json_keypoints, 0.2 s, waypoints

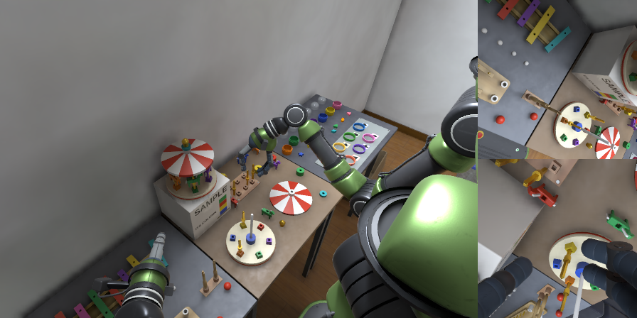R 564 -106 192, 5 36 -93, -74 -61 -28, 40, tips 0 -29 145, 12 28 146, -12 28 147. L 437 368 337, 52 -27 -81, 44 -73 52, 126, tips 0 75 145, 12 -74 147, -12 -74 147. Base. Camera 123 457 934, 48 -53 -70, -75 -67 0
{"right": {"points": [558.2, -149.8, 303.8, 586.2, -87.9, 200.5, 541.9, -124.1, 183.9], "thumb": [0.0, -29.0, 145.1], "index": [11.5, 27.5, 146.3], "middle": [-11.5, 27.9, 146.7]}, "left": {"points": [375.2, 400.6, 434.8, 469.1, 314.4, 375.7, 405.2, 421.2, 299.1], "thumb": [0.0, 75.2, 145.4], "index": [11.5, -74.1, 146.5], "middle": [-11.5, -74.1, 146.5]}, "base": [0.0, 0.0, 0.000]}

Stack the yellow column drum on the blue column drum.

{"right": {"points": [591.0, -224.6, 286.5, 627.9, -162.0, 186.4, 576.9, -188.1, 169.2], "thumb": [0.0, -29.1, 145.1], "index": [11.5, 27.3, 146.7], "middle": [-11.5, 28.1, 146.7]}, "left": {"points": [375.3, 400.4, 434.8, 469.2, 314.3, 375.6, 405.3, 421.1, 299.2]}, "base": [-0.1, 0.0, 0.000]}
